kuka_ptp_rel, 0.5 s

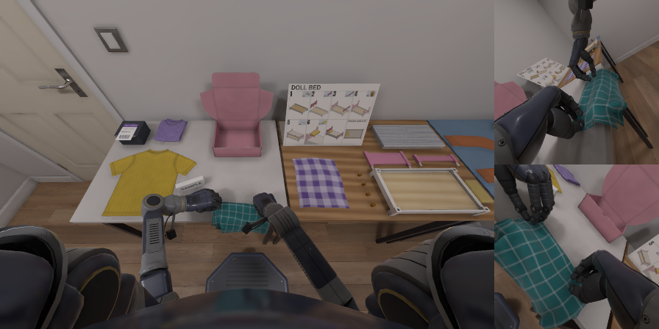R joints -21 -19 -10 109 -11 -54 13, 337 -50 795, 0 0 -100, 94 33 0, 7, tips 15 36 124, 21 59 125, 4 59 125, -13 60 121, -28 61 109. L joints 1 -8 20 89 64 -88 -98, 349 128 799, 14 -39 -91, -30 86 -42, 6, tips 15 -36 124, 21 -57 125, 4 -57 125, -12 -58 122, -28 -60 110. Torso joints 637. Base. Head 0 56. Camera 102 0 1486, 56 0 -83, 0 -100 0

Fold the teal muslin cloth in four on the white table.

R: PTP_REL {A1 -0.22, A2 -2.31, A3 -0.96, A4 1.33, A5 -1.58, A6 0.73, A7 1.44}
R: GRIP(10.4)
R: SET_thumb({thumb_x -0.7, thumb_y -1.2, thumb_z -0.9})
R: SET_index({index_x 1.0, index_y 0.1, index_z 0.0})
L: PTP_REL {A1 0.18, A2 -2.48, A3 -0.15, A4 1.70, A5 0.85, A6 0.25, A7 -0.59}
L: GRIP(10.8)
L: SET_thumb({thumb_x 0.8, thumb_y -0.9, thumb_z 0.5})
